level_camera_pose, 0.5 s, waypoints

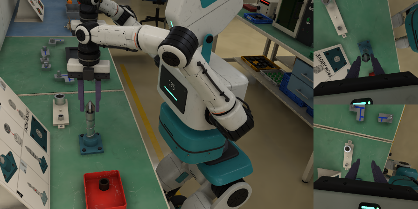R -224 547 1218, 0 100 0, 95 0 31, 44. L -173 587 938, 0 100 -1, 100 0 10, 38. Base. Camera 747, 5 51 86, 100 -9 0
R444637554500600500595500531044 L457647485500600499600500510038 B500500500

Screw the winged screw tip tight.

L457647485500600499600500510000
